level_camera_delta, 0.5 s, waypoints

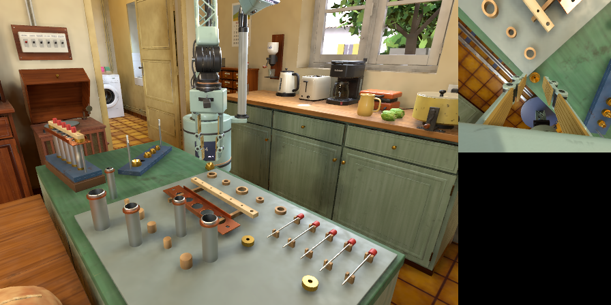R -73 357 972, 0 100 0, -99 0 16, 48. Base. Camera 426, 0 34 94, 100 0 0

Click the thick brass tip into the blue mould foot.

R499526500500500500500 B500500500
